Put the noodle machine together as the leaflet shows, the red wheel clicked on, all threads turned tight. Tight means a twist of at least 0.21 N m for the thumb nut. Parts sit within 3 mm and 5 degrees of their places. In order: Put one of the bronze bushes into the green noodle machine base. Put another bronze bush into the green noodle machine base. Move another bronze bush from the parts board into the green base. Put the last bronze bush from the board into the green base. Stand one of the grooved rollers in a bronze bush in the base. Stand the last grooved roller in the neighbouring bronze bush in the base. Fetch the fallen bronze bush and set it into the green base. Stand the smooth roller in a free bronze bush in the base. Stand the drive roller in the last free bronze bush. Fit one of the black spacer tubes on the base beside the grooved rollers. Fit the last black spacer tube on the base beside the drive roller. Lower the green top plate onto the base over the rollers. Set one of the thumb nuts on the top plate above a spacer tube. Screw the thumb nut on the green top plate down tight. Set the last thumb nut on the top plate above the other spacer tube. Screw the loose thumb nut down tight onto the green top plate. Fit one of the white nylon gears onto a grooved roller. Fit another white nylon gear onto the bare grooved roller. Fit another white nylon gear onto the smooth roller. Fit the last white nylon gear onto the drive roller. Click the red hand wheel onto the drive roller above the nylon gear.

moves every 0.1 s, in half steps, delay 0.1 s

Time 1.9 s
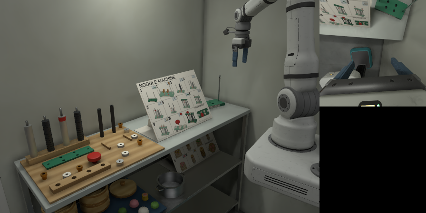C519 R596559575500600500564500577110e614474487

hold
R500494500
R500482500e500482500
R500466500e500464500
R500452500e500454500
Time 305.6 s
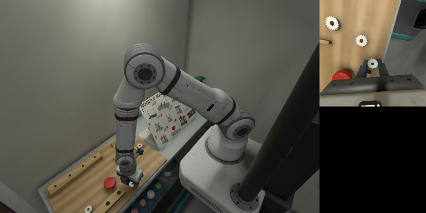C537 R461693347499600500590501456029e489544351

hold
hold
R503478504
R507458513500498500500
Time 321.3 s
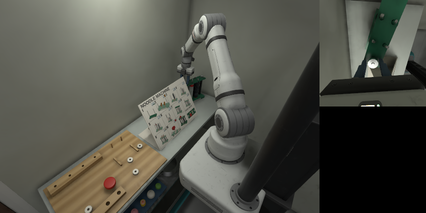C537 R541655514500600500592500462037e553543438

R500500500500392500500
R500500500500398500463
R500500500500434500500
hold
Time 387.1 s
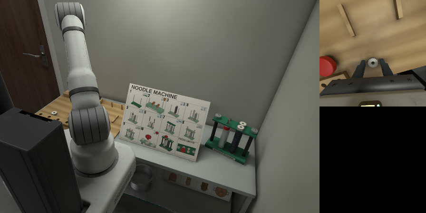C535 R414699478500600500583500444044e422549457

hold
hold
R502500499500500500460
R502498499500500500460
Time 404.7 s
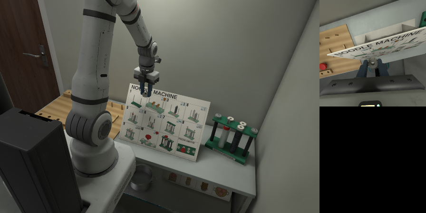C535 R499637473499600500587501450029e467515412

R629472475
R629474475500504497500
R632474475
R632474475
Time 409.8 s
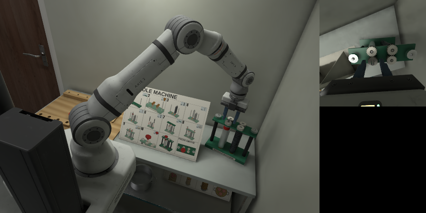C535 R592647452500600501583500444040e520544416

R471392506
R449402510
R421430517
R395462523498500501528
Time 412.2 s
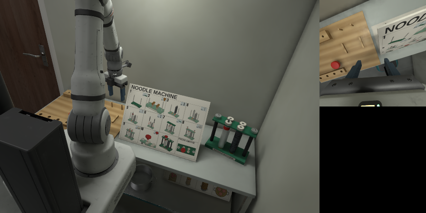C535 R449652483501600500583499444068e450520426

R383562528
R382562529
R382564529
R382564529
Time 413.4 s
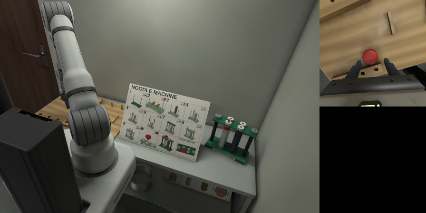C535 R388687496500600500583500444068e413549452

R497502503500498500500
R500500500
hold
R501502502
R502504506
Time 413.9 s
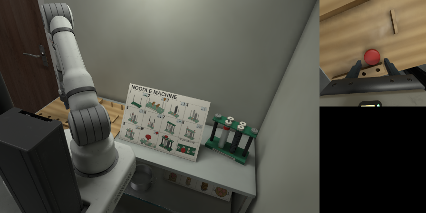C535 R387687496500600500583499445068e412550452

R503506507
R503506507
R501510504
R500516503
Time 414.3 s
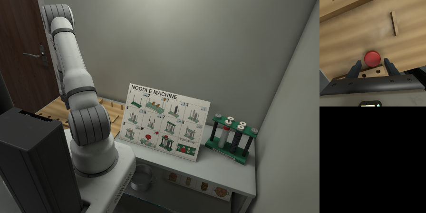C535 R388689498500600499583499445068e412551454

R498524501
R500528500
R500526500
R500516500
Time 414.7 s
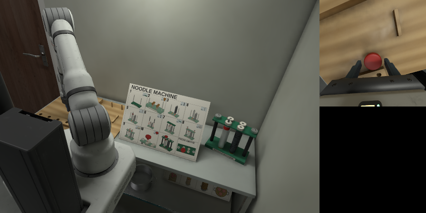C535 R388693498500600499583499445068e411555456

R500508500
hold
hold
R500500500500500500460
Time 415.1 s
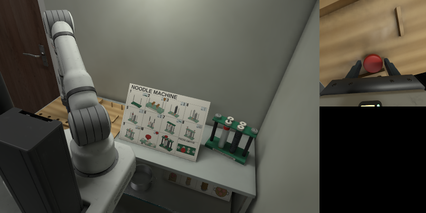C535 R388695498500600500583499445068e411556456

R502500499500500500460
R502500499500500500460
R500500500500500500460
R500500500500500500490
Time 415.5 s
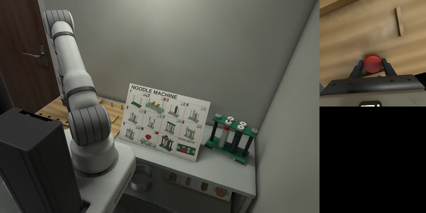C535 R388695498500600500583499445054e411556456

R500500500500500500490
R500494500500500500490
R500478500
R500466500
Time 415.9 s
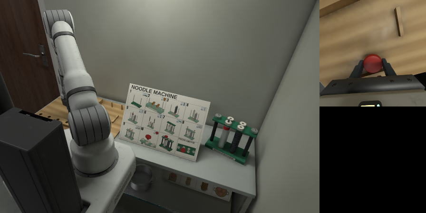C535 R388693498500600500583499445054e411555456

R499474498
hold
R500500500
hold
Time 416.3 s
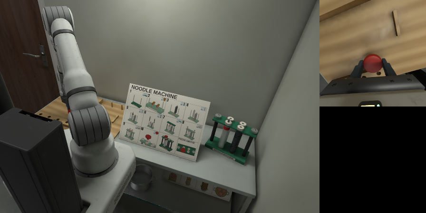C535 R388690498500600499583499445054e412553454

R506494498
R523482494
R546466491
R574446484
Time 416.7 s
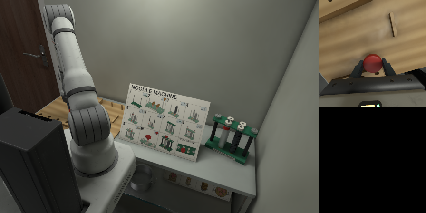C535 R394685497500600500583500445054e415549453

R593432478
R604424475
R608422474
R609420476
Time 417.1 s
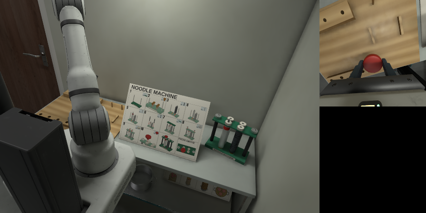C535 R413672493500600500583500445054e430534444

R609420476
R609420476
R611420475500500500500
R611422475
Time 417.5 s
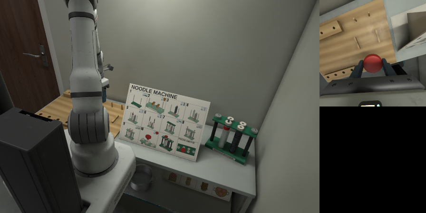C535 R436655488499600500583501445054e445522430

R611424475
R612426476
R616434475
R624448474
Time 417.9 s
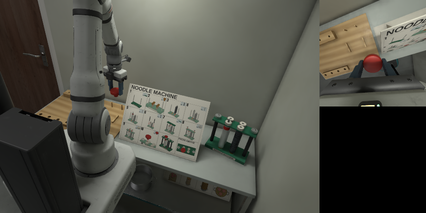C535 R463638482499600501583501445054e455515415

R629460472
R632468473
R632472473
R632472473
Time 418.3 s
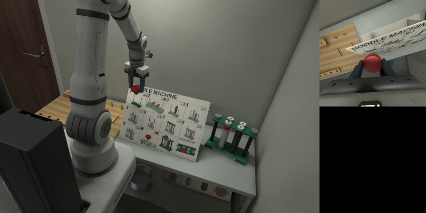C535 R490632476499600501583501445054e462514409

R632474473
R634476471
R634480471499502498500
R637484472
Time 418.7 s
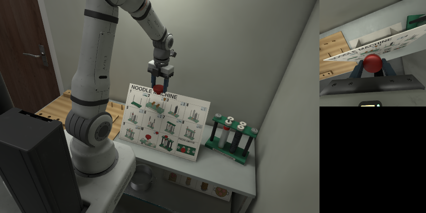C535 R514627470499600501583501444054e470515408

R637486472
R637488472
R637488472
R638490473
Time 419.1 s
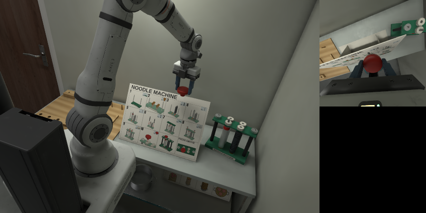C535 R546624463499600500583501444054e483519410

R637492472
R637496472
R635506473
R631528474
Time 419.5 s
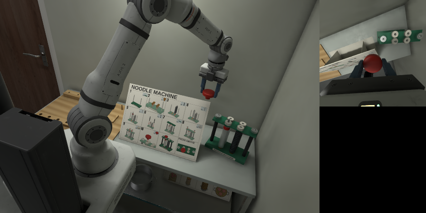C535 R574625457499600500583501444054e499527412

R619550475
R596570482
R570580487
R538572493
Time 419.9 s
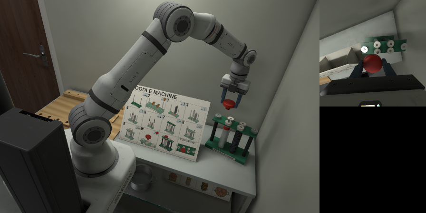C535 R592639453499600500583501444054e515539415

R516554497
R503528500
hold
hold
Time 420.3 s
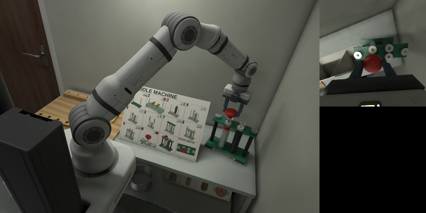C535 R593644453500600500583500444054e519543416

hold
R500500497
R499504496
R499506493
R498506491
R498506494
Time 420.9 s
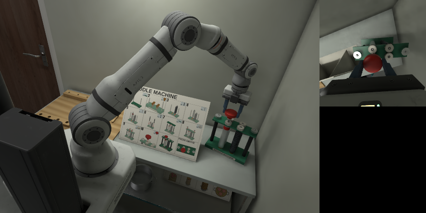C535 R593645452500600500583500444054e519543415

R497508497
R500510500
R500510500
R500510500
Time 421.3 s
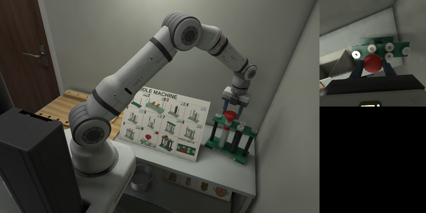C535 R593647452500600500583500444054e519543415

R500510500
R500508500
R500508500
R500506500
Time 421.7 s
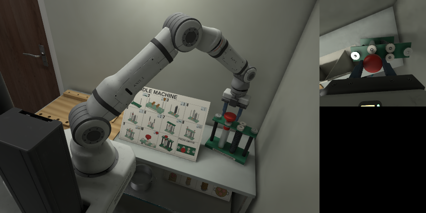C535 R593649452500600500583500444054e520544416

R500504500
hold
hold
R500508500
R500514500
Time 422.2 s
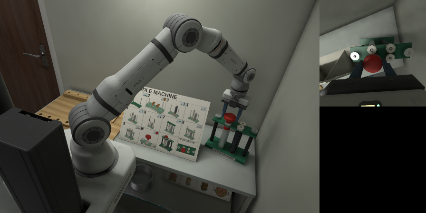C535 R593650452500600500583500444054e520544416

R498520501
R500528500
R500532500
R499536498
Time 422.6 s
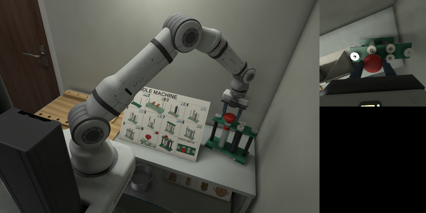C535 R593650452501600501583500444054e520545416

R498536501
hold
hold
hold
R499526498
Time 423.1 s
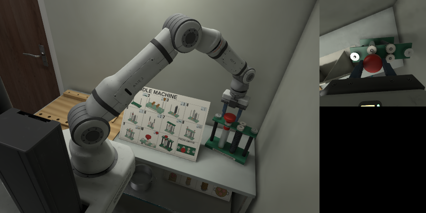C535 R593650452501600501583500444054e520545416

R499518498
R499510498
R499502498
R499500498
